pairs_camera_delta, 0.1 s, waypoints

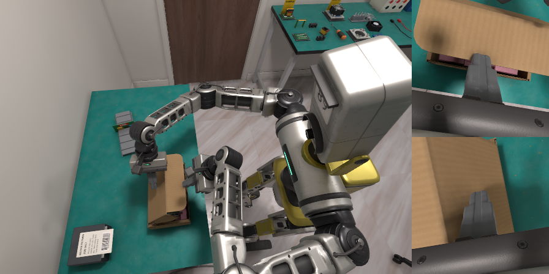R -182 168 717, 3 87 49, -99 9 -10, 0. L -65 159 696, -61 47 64, -13 -86 50, 0. Base. Camera 894, 4 -51 -86

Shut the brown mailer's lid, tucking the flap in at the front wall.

R: position x=+4 y=+3 z=+5 rotation rx=-0.3 ry=+0.3 rz=+0.8 | L: position x=-2 y=+1 z=+0 rotation rx=-0.1 ry=+0.0 rz=-0.2 grip=+4 | base forward=+0 left=+0 turn_left=+0.0
